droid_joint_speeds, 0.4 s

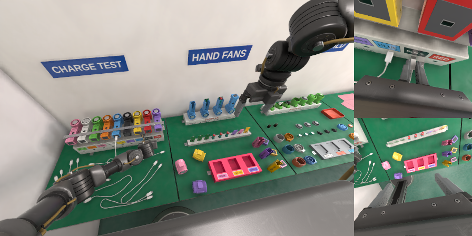R joints -35 133 39 128 -64 23 160, 412 -360 480, 0 0 -100, 0 -100 0, 110. L joints 37 14 -79 68 2 -55 77, 603 93 51, 66 1 -75, 1 -100 -1, 13. Torso joints 925. Base. Camera 124 -14 838, 64 -12 -76, -18 -98 0

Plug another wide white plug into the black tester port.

[0.01, -0.01, 0.00, 0.02, 0.00, 0.00, 0.01, 0.00, 0.05, -0.09, 0.08, -0.24, -0.09, 0.14, -0.02, 1.00, 0.000, -0.002, 0.000, 0.003]
